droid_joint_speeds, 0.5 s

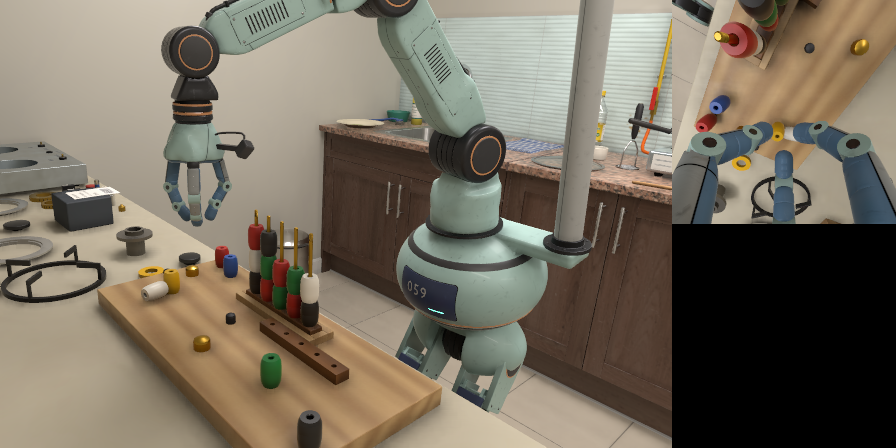R joints 14 26 83 2 64 -13, 523 -129 190, 0 0 -100, 100 -3 0, 23, tips 0 -20 147, 16 9 147, -17 10 147. Torso joints 279. Base. Camera 909 625 450, -64 -70 -31, -74 67 4

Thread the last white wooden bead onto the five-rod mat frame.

[0.04, 0.35, -0.48, -0.09, 0.24, 0.62, 0.66, 0.000, -0.007, 0.000, 0.000, 0.000, 0.000, 0.000, 0.000, 0.002, 0.000, 0.000, 0.000, 0.000]
